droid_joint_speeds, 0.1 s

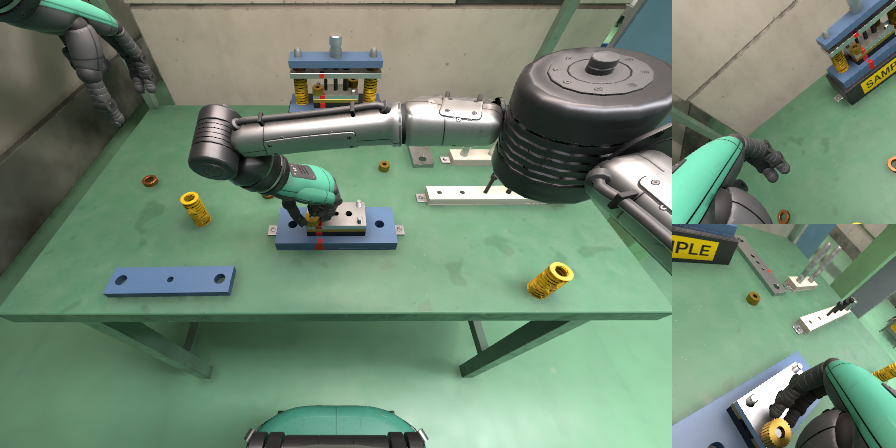R joints 98 -1 -100 84 72 -112 147, 460 43 75, 0 0 -100, 43 -90 0, 22, tips 12 27 124, 24 64 125, 6 63 125, -10 43 56, -22 42 51. L joints 96 71 -67 113 -106 83 -140, 517 287 259, -1 0 -100, -100 0 1, 71, tips 15 -4 124, 24 -89 125, 6 -89 125, -10 -40 66, -21 -39 59. Torso joints 235. Base. Head 0 44. Camera 139 1 459, 62 0 -79, 0 -100 0

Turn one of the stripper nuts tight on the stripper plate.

[0.23, 0.60, -0.18, 1.01, -0.71, 0.94, -1.46, 0.71, 0.007, -0.016, 0.000, 0.000, 0.018, 0.000, 0.000, 0.027, 0.000, 0.003, -0.004, 0.023, 0.000, 0.000, 0.000, 0.00, 0.00, 0.00, 0.00, 0.00, 0.00, 0.00, 0.27, 0.000, 0.000, 0.000, 0.000, 0.000, 0.000, 0.000, 0.000, 0.000, 0.000, 0.000, 0.000, 0.000, 0.000, 0.000, 0.000, 0.000, 0.000, 0.00, 0.00, 0.00]
